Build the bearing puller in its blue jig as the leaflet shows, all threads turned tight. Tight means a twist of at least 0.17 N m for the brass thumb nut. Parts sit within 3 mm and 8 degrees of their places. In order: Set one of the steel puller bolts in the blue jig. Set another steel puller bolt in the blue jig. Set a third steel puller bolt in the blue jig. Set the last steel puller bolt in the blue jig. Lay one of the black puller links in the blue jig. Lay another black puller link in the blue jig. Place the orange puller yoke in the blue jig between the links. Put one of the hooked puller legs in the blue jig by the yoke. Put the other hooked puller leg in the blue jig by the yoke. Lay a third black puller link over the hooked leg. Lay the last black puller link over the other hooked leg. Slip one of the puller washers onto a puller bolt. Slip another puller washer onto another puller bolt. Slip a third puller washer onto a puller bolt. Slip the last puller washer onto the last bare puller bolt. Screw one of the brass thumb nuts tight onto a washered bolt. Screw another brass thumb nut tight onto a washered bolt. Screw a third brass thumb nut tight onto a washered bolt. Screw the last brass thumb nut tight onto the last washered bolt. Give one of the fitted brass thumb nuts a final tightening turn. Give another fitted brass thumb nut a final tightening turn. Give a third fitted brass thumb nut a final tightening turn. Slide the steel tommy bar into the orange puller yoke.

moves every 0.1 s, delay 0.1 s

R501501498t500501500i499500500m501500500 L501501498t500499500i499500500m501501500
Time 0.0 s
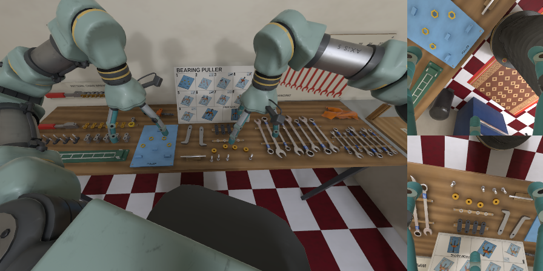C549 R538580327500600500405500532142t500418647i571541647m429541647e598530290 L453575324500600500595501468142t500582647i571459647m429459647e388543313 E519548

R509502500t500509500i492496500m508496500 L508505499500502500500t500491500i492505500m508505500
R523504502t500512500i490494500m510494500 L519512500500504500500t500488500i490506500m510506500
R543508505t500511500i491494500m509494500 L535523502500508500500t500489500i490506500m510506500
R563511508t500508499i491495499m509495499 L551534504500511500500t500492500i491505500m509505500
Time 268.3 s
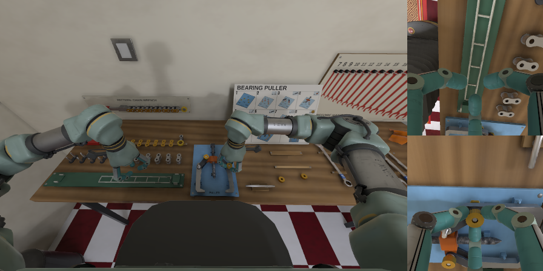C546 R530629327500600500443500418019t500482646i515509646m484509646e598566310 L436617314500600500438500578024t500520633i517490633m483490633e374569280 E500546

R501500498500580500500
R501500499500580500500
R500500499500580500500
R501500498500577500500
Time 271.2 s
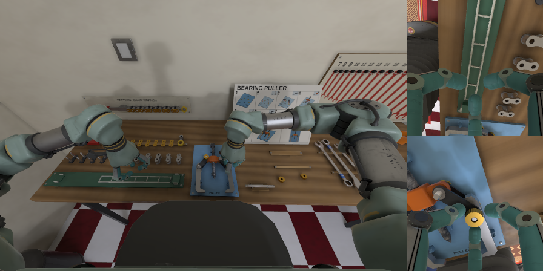C546 R530629327500600500573500431030t500477647i520511647m480511647e597555312 L436617314500600500438500578024t500520633i517490633m483490633e374569280 E500546

R500500498500419500500
R500500498500419500500
R500500498500419500500
R501500499500419500500
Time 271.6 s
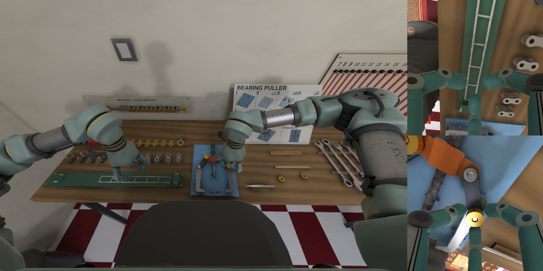C546 R529629327500600500599500511030t500477647i520511647m480511647e595548312 L436617314500600500438500578024t500520633i517490633m483490633e374569280 E500546

R501501498499419500500
R501501499499419500500
R501501498500419500500
R501500498500420500500
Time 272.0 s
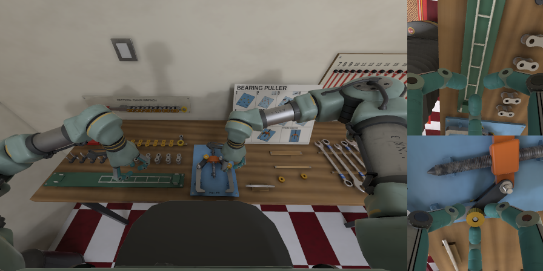C546 R530630327500600500555500583030t500477647i520511647m480511647e593542313 L436617314500600500438500578024t500520633i517490633m483490633e374569280 E500546

R501500498500419500500
R500500498500419500500
R500500498500419500500
R500500499500423500500
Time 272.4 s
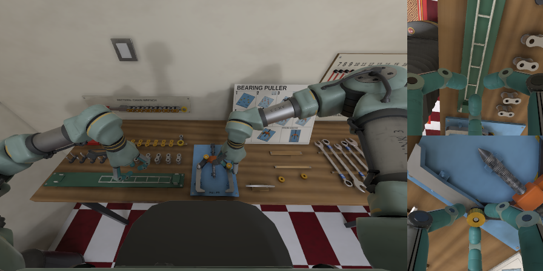C546 R530629327500600500472500596030t500477647i520511647m480511647e591537313 L436617314500600500438500578024t500520633i517490633m483490633e374569280 E500546

R501500499500444500500
R501501498500467500500
R501501498
hold
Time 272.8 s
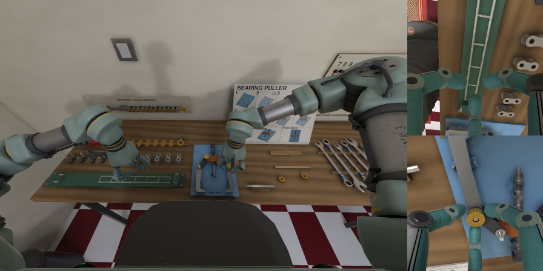C546 R530629327500600500423500564030t500477647i520511647m480511647e589533313 L436617314500600500438500578024t500520633i517490633m483490633e374569280 E500546

hold
hold
R501500498500501500500t500505500i496498500m504498500
R501500498500503500500t500506500
R501501498500504500500t500506500i496498500m504498500
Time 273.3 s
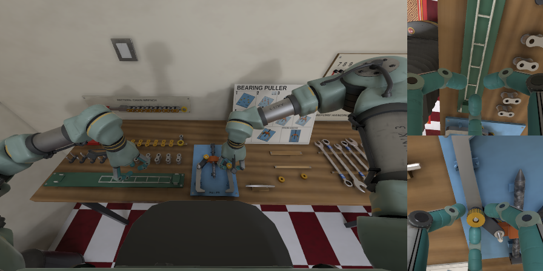C546 R530629327500600500422500563029t500477647i520511647m480511647e589533313 L436617314500600500438500578024t500520633i517490633m483490633e374569280 E500546

R500501498500509500500t500506500i495498500m504498500
R500501498500528500500t500501500i499500500m502499500
R500501498500550500500t500504498i495497498m505497498
R501501499500568500500t500508496i490495495m509494495
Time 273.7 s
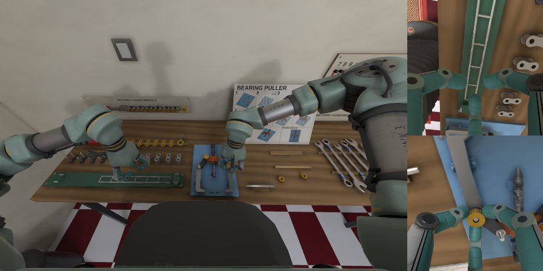C546 R530629327500600500429500570021t500483648i517510647m483510647e589534313 L436617314500600500438500578024t500520633i517490633m483490633e374569280 E500546

R501501499500576500500t500511495i487493493m513492493
R501501498500579500500t500510495m512492493
R501500498501579500500
R501500498500580500500m511493494
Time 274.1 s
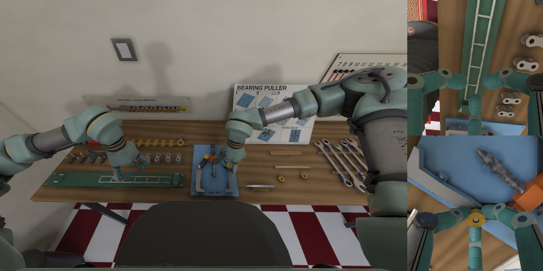C546 R530630327500600500496500600019t500483647i516509646m485509646e591538313 L436617314500600500438500578024t500520633i517490633m483490633e374569280 E500546

R501500499500580500500
R501500499500580500500
R501500499500580500500
R501500498501580500500
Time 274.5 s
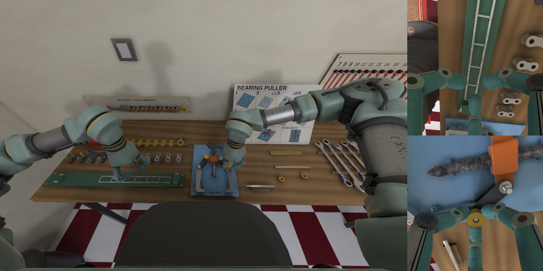C546 R530630327500600500573500568019t500483647i516508646m485509646e594543313 L436617314500600500438500578024t500520633i517490633m483490633e374569280 E500546

R501500498501580500500
R501500498500580500500
R501500498500580500500
R501500498500580500500
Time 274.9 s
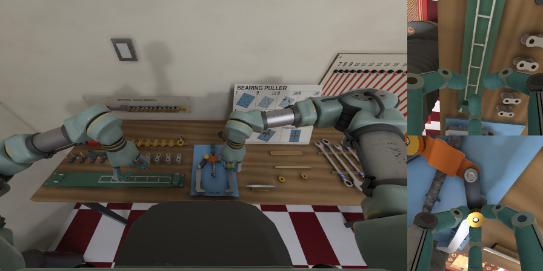C546 R529630327500600500599500490019t500483647i516508646m485509646e596549312 L436617314500600500438500578024t500520633i517490633m483490633e374569280 E500546

R501500498500580500500i487495493m510493494
R501500498500580500500
R502500498500580500500
R502500498500580500500
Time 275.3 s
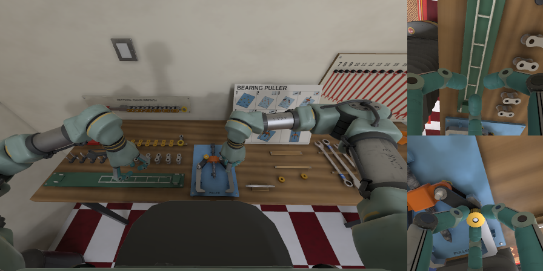C546 R529630327500600500557500418019t500483647i516508646m485509646e598556311 L436617314500600500438500578024t500520633i517490633m483490633e374569280 E500546

R501500498500580500500
R501500497500580500500i488496494m511492494
R501500497500580500500
R501500497500580500500
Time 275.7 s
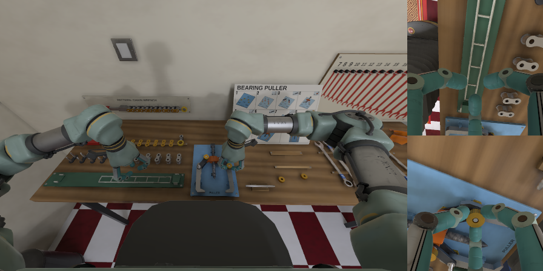C546 R530630327500600500475500403019t500483647i516508646m485510646e598563310 L436617314500600500438500578024t500520633i517490633m483490633e374569280 E500546

R501500497499577500500
R501500498500557500500i486500495m509488494
R500500498
R500500498500514500500i486502496m507484494
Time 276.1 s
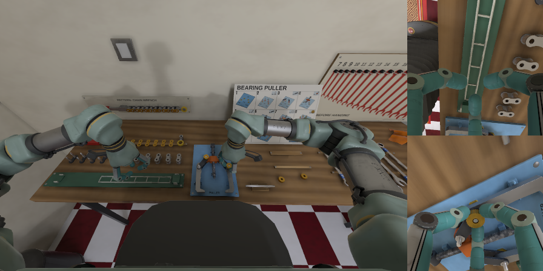C546 R530630327500600500413500451019t500483646i517505645m486513646e598571309 L436617314500600500438500578024t500520633i517490633m483490633e374569280 E500546

hold
Ri487504496m506482493
hold
Rt500508497i493499497m508490495
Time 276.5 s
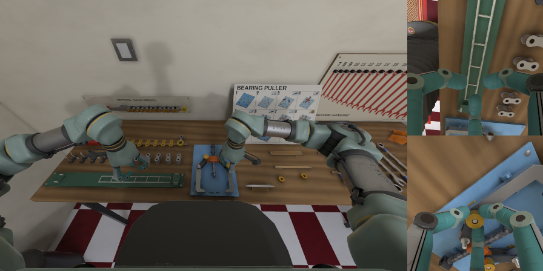C546 R530630327500600500408500462019t500483646i515505645m486513646e598572309 L436617314500600500438500578024t500520633i517490633m483490633e374569280 E500546

Rt500503499i497501499m502496499
Rt500499500i501500500m500501500
Rt500498500i501501500m498501500
Rt500497500i502502500m497501500
Rt500496500i503503500m496502500
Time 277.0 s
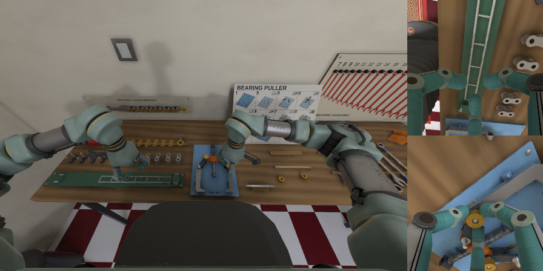C546 R530630327500600500407500462023t500481647i518506646m485515647e598572309 L436617314500600500438500578024t500520633i517490633m483490633e374569280 E500546

Rt500493500i506506500m493501500
Ri505506501m495499500
Rm496498500
hold
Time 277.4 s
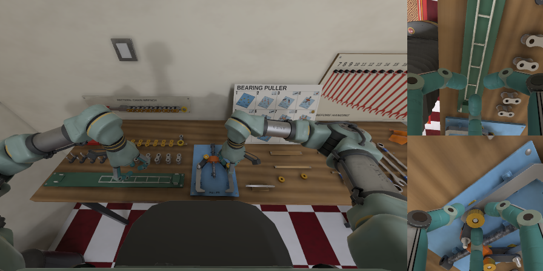C546 R530630327500600500407500462035t500475647i522511646m479515647e598572309 L436617314500600500438500578024t500520633i517490633m483490633e374569280 E500546

Ri500501500m499499500
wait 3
R501498498
R501488498
R506477496500498500500
R524473493500490500500
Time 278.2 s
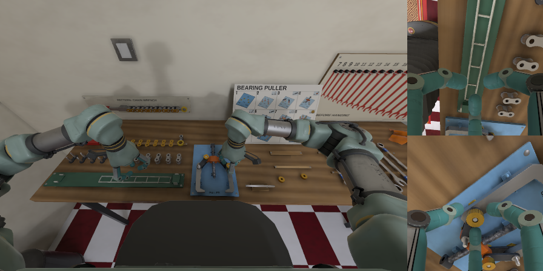C546 R530628327500600500407500462036t500474647i523513647m478513647e598571309 L436617314500600500438500578024t500520633i517490633m483490633e374569280 E500546

R547477488500481500500
R568485485500473500500
R580493483500468500500
R586497482500466500500
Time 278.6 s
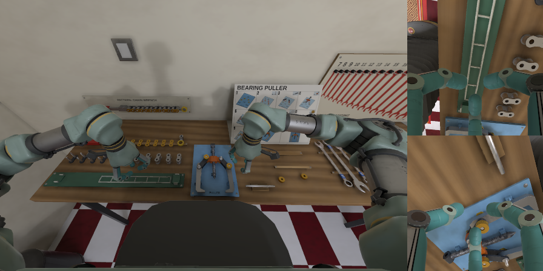C546 R544621324500600500417500445036t500474647i523513647m478513647e609564304 L436617314500600500438500578024t500520633i517490633m483490633e374569280 E500546

R587500481500465500500
R586500481500465500500
R582502481499466499500
R568507485500471499500
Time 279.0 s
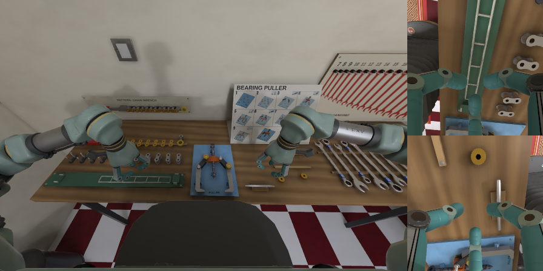C546 R570621320499600500443500418036t500474647i523513647m478513647e630559284 L436617314500600500438500578024t500520633i517490633m483490633e374569280 E500546

R551513488500478499500
R530513493
hold
hold
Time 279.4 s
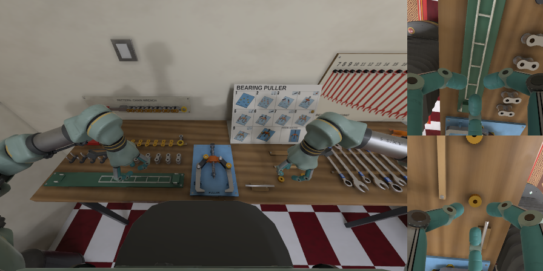C546 R586624317500600500463500407036t500474647i523513647m478513647e639557269 L436617314500600500438500578024t500520633i517490633m483490633e374569281 E500546

R501501498500499500500
hold
hold
hold
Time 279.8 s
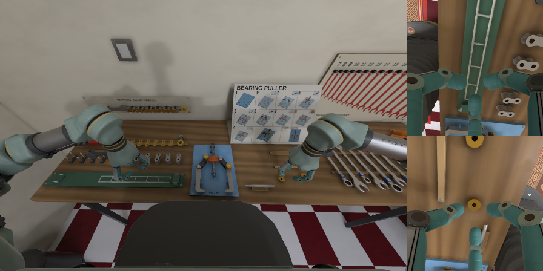C546 R587624316500600500464500407036t500474647i523513647m478513647e640557267 L436617314500600500438500578024t500520633i517490633m483490633e374569280 E500546

hold
R499500499
R498500500
hold
R498500500
hold
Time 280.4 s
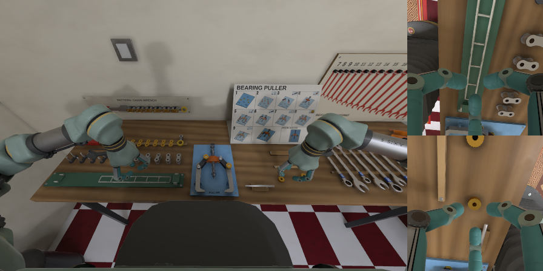C546 R587624317500600500464500407036t500474647i523513647m478513647e640557268 L436617314500600500438500578024t500520633i517490633m483490633e374569280 E500546

hold
hold
R498510499t500501500i499500500m501499500
R496521499
R496530499
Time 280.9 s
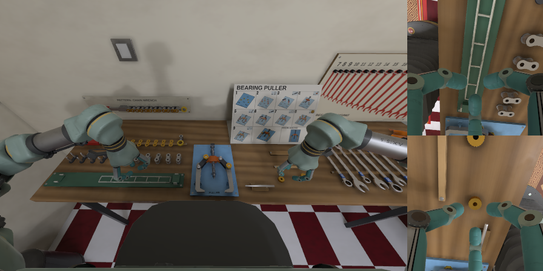C546 R587625317500600500464500407036t500474647i523513647m478513647e640557268 L436617314500600500438500578024t500520633i517490633m483490633e374569280 E500546

R496533499
R498530499
R499524498
R500516498
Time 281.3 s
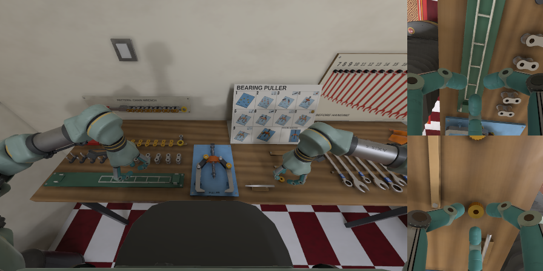C546 R585634317500600500464500407034t500475647i522513646m478512647e638561270 L436617314500600500438500578024t500520633i517490633m483490633e374569280 E500546

hold
hold
hold
hold
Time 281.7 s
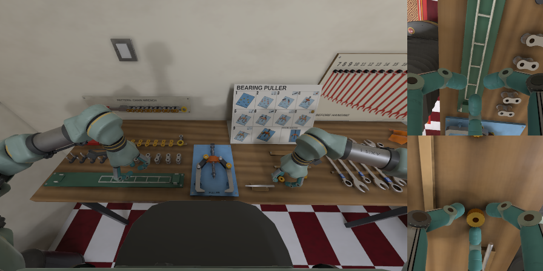C546 R586638317500600500464500407034t500475647i522513646m479512647e638563270 L436617314500600500438500578024t500520633i517490633m483490633e374569280 E500546

Rt500505500i497498500m503498500
Ri496498500m504498500
Rt500505500i496498500m504498500
Rt500505500i496498500m504497500
Rt500505500i496497500m504497500
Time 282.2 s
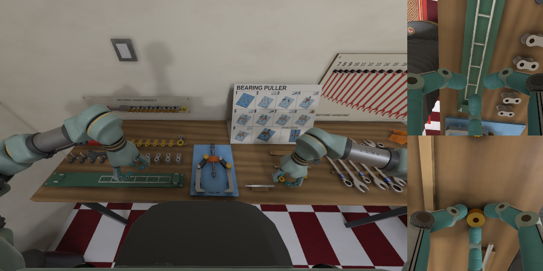C546 R585638317500600500464500407026t500480647i519511647m482511647e638563270 L436617314500600500438500578024t500520633i517490633m483490633e374569280 E500546

Rt500505500i496497500m504497500
Rt500502499i499499499m502499499
Rt500507496i491495495m509495495
Rt500513493i484491490m517491490
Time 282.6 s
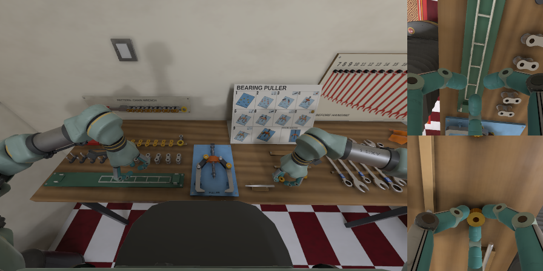C546 R586638317500600500464500407021t500483647i517510647m483509647e638563270 L436617314500600500438500578024t500520633i517490633m483490633e374569280 E500546

Rt500517491i480488487m521488487
R499498499t500516492i481488489m520489488 L498500499500499500500
R499489499t500515492 L485500499500494500500
R498476499 L470500499500489500500
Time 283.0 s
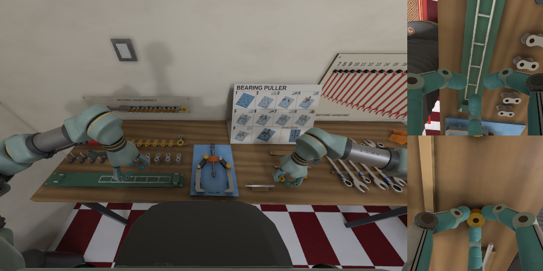C546 R586638317500600500464500407018t500484646i515509645m485509646e638563270 L436617314500600500438500578024t500520633i517490633m483490633e374569280 E500546

R495459499500496500500i482489489 L459501498500485500500
R489449499500490500500 L456501498500485500500
R477456501500476500500 L467501497500489500500
R464472503500463500500e479485539
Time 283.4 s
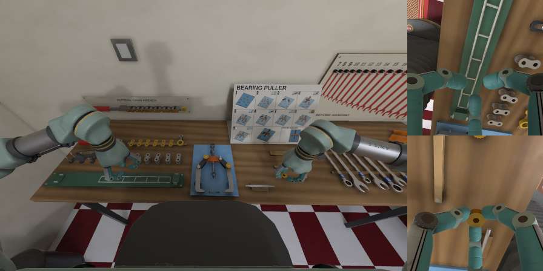C546 R584628317500600500467500405018t500484646i516509646m485509646e639559270 L426617314500600500428500569024t500520633i517490633m483490633e368567272 E500546

R455489505500452500500 L493500499500497500500
R451498506500448500500
R449501506500446500500
R448501505500446500500
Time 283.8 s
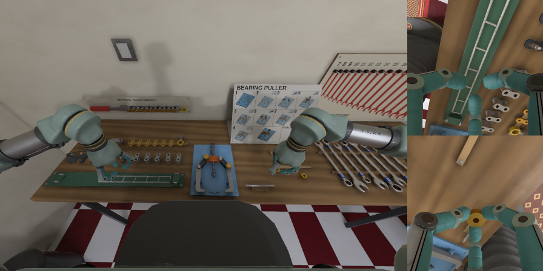C546 R572621319500600500511500401018t500484646i516509646m485509646e633555280 L421617314500600500424500565024t500520633i517490633m483490633e367566268 E500546

R448502504500446500500
R448502504500446500500
R448502505500446500500
R449502505500446500500
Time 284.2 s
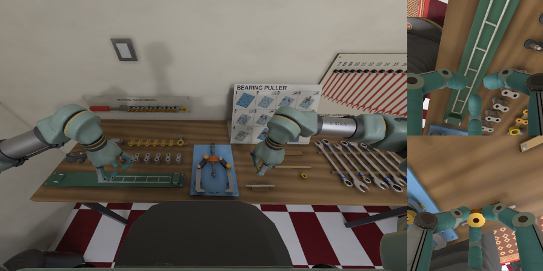C546 R556622320500600500564500423018t500484646i516509646m485509646e622553294 L421617314500600500424500565024t500520633i517490633m483490633e367566268 E500546

R449502505500446500500
R449503505500446500500
R449502505500446501500
R449502505500446501500
